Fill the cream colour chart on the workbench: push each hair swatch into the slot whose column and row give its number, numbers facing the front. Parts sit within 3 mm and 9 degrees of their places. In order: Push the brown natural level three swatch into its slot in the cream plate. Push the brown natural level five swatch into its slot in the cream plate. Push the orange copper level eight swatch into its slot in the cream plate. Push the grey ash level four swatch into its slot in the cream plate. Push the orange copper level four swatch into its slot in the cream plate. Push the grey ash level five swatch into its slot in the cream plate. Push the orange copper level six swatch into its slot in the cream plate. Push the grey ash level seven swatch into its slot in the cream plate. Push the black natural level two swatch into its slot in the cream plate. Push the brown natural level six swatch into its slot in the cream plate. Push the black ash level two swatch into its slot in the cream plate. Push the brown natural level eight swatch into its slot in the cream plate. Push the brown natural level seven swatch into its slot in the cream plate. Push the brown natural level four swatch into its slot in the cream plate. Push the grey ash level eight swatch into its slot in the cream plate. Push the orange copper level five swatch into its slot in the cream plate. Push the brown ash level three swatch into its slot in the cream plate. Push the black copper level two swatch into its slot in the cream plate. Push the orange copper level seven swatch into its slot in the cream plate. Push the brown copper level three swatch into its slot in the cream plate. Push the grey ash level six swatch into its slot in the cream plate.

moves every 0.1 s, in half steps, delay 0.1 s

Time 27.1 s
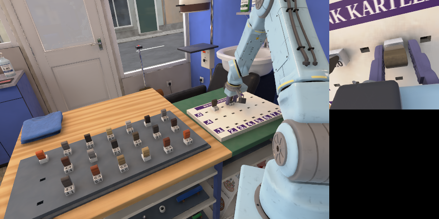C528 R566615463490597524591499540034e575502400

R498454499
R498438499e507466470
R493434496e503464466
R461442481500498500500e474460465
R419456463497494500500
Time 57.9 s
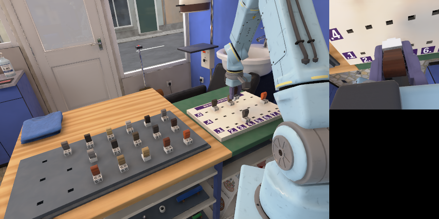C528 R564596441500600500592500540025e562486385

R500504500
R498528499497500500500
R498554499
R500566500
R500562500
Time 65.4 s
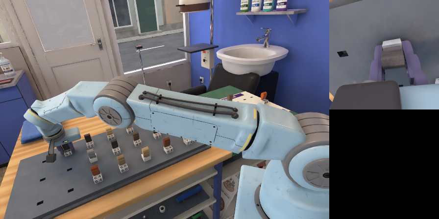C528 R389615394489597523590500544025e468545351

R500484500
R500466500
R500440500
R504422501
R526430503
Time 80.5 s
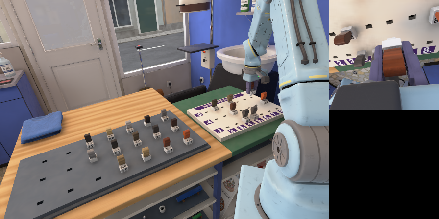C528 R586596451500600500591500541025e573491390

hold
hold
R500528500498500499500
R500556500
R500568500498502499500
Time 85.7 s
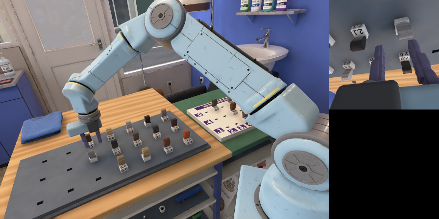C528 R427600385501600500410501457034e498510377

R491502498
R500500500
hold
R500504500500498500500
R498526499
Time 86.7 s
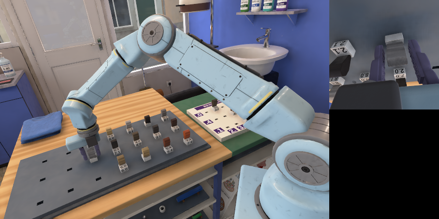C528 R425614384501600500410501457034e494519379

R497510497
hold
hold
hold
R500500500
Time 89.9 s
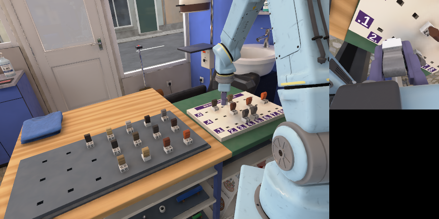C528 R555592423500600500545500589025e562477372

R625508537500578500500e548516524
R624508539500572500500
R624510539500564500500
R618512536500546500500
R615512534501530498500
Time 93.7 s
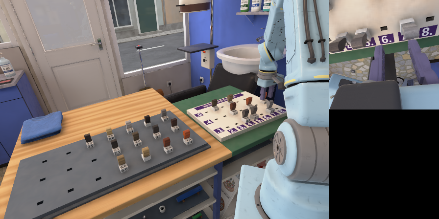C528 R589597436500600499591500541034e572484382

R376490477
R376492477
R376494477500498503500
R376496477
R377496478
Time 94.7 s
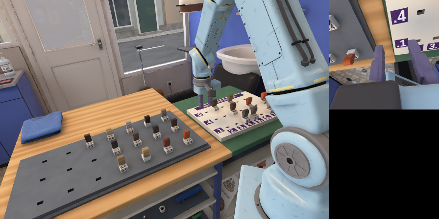C528 R521594423500600500591501541034e537481372

R375502479
R376502477
R376502477
R376504477
R376506477
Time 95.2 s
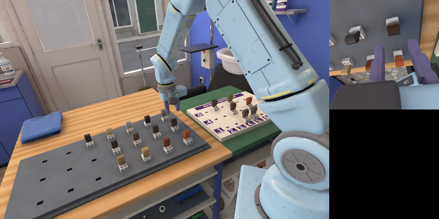C528 R487594417500600500591500542034e518487368

R379506477500498500500
R376506477
R375506479
R376506477
R377508478
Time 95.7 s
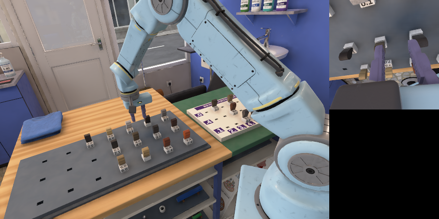C528 R452596410500600500590500543034e500499365

R377510478
R380510478
R387510479
R393510481
R412510487
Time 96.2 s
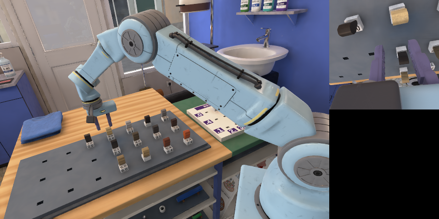C528 R420598404501600500590499543034e482520362

R434510489500498503500
R461506494
hold
R499500502500500500500
hold
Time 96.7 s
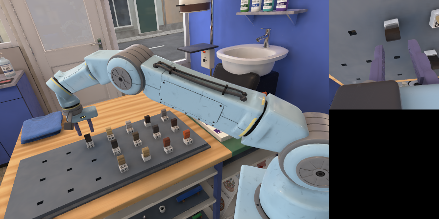C528 R408600402500600500590500543034e477530362

hold
R499524502
R499550502
R499562502
R500556500
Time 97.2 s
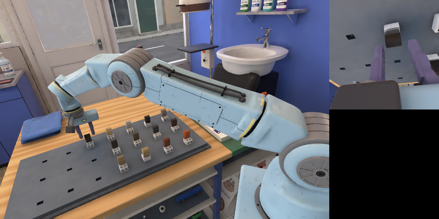C528 R408607402500600500590500543034e475534363

R502540501
R503524503500498500466
R503510503
hold
hold
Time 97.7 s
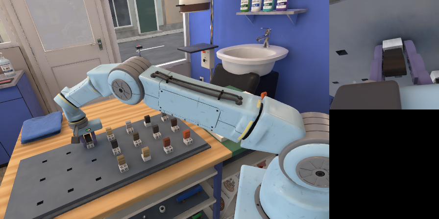C528 R408615402500600500590500544026e475537364

hold
hold
R500486500
R500468500
R501442498
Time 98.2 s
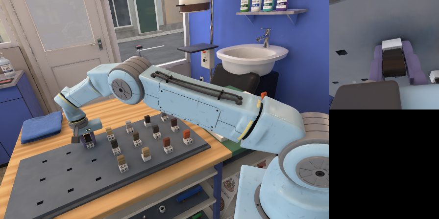C528 R408613402500600500590500544025e475535364

R507424501
R534420513
R565428525
R591448534
R605470536500502500500
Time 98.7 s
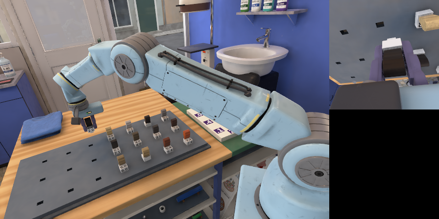C528 R418594406500600500590500544025e485516364

R613484540e569424521
R616488542
R613494542
R614496541501502498500
R614498541
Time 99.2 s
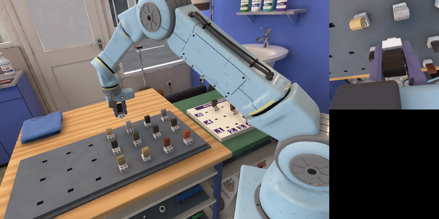C528 R449591417499600500590501543025e503498369

R616500542
R615502544
R616504542498502499500
R614506541
R616506542
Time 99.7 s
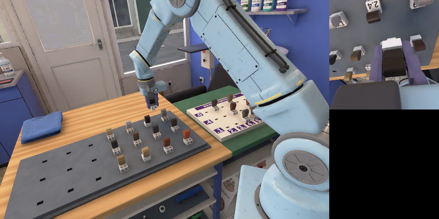C528 R481591429500600500591500542025e519491375

R613506542
R616508542500502500500
R614510541
R614512541501502498500
R612512541
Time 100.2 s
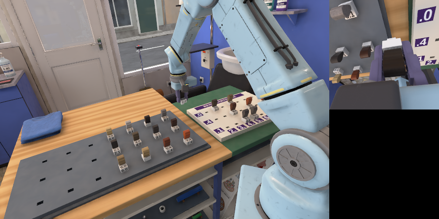C528 R512593440500600499591501541025e535489383

R606514539
R584512531
R557510522
R528504510
hold
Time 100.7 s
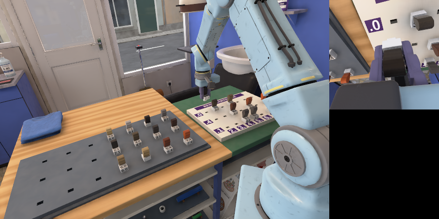C528 R534597448500600500591500541025e545491388

hold
hold
R500526500
R500554500499500502500
R500568500
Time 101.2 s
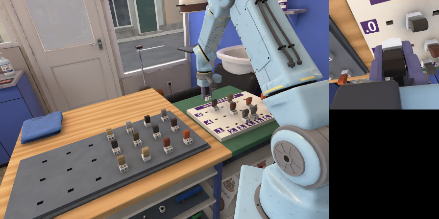C528 R535600448500600500591500541025e544494391

R500562500
R500548500
R500532500
R501524498
R500522500
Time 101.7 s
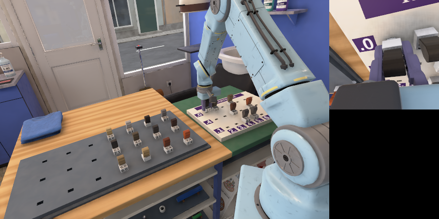C528 R535614448500600499591501541025e543500397

R500514500
R500504500
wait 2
R496502499500500500510
R494498498500500500509
hold
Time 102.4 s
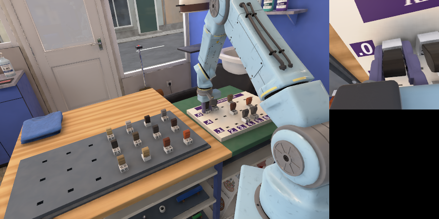C528 R534616448500600499591501540028e543501397

hold
hold
hold
hold
R500476500
R500452500
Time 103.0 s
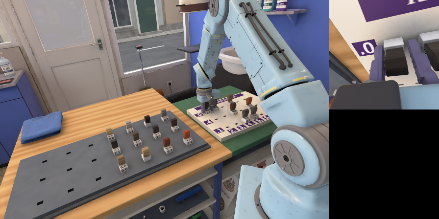C528 R534615448500600499591501540034e543500396

R498434499
R491428492
R463434464
R433450434
R412470418
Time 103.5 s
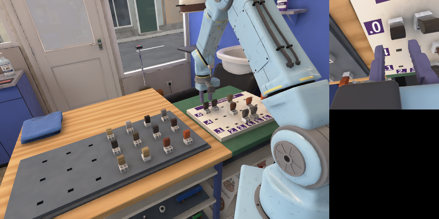C528 R529597443500600500591501540034e540488384

R407482412
R405492410500498500500
R404496409
R405500410
R407502412
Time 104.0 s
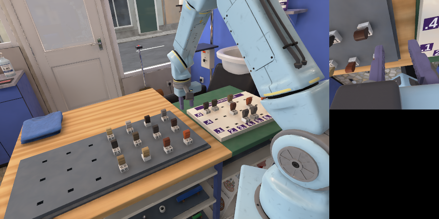C528 R503594419500600500591500541034e528482368

R405504410499498502500
R405506410
R408510410500498500500
R408512410
R405512410
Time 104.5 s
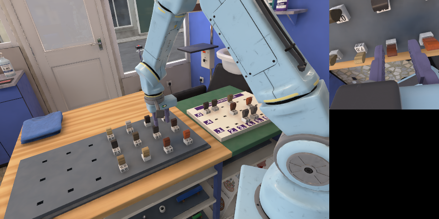C528 R478596394500600500591500542034e514483355

R405512410
R407514412500498500500
R415514418
R432512435e462520474
R452510455
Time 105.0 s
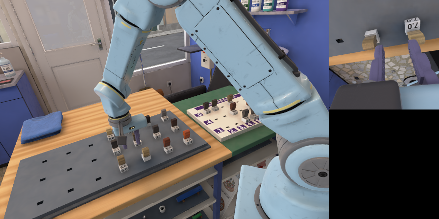C528 R453599370500600501590500543034e501488343

R478506479
hold
R500498500
hold
hold
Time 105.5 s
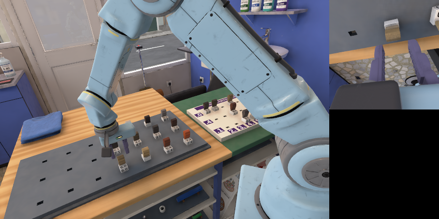C528 R449600366500600500590500543034e499489342

hold
R500526503
R500550503500498500500
R499562502
R500554500
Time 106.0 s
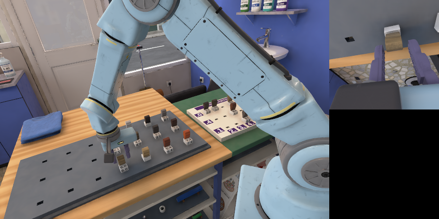C528 R449609367500600500590500544034e494493344

R503540500
R503524503500500500466
R503512503
R502504501
hold
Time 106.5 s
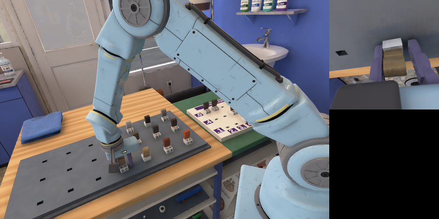C528 R449615367500600500590500544034e491497346

hold
hold
hold
hold
hold
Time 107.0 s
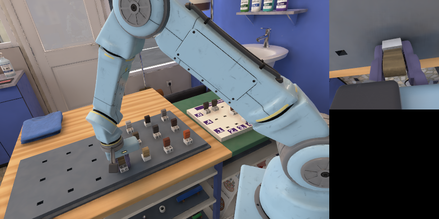C528 R449615367500600500590500544025e492497346

R500484500
R500464500
R503436500
R506416505
R538420529
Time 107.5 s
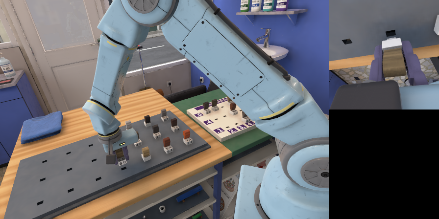C528 R450602367500600500590500544025e498489343

R572436557
R595460574
R602476580
R604486582500502500500
R602490580
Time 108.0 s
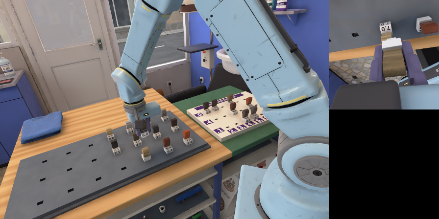C528 R474591386499600500590501544025e516480351

R605494580
R604496582
R605498583501502498500
R605500583
R605500583
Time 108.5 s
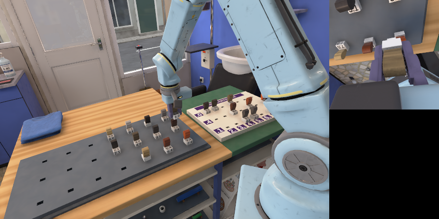C528 R503590409500600500590500543025e530478362

R604502582
R604504579500502500500
R604504582
R604504582
R604506582501502498500
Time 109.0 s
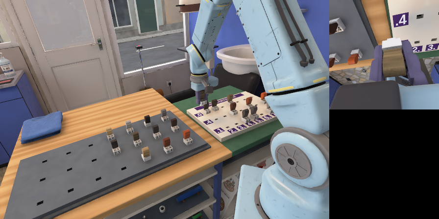C528 R531591431499600500591501542025e543481375

R605508580
R604508579
R604508582
R602510580500502500500
R602514580
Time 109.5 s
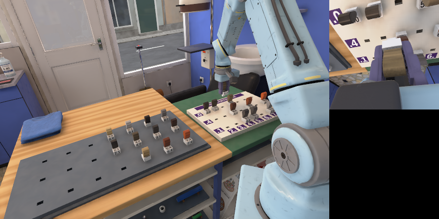C528 R560594453500600500591500541025e557491390

R596514575
R576510559
R552508541
R525504521
R508502506
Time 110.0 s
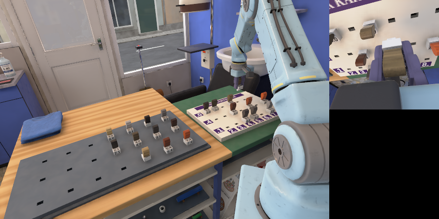C528 R578596467500600500591500540025e567501400

hold
hold
R499528502
R499556502
R499568502
R500562500
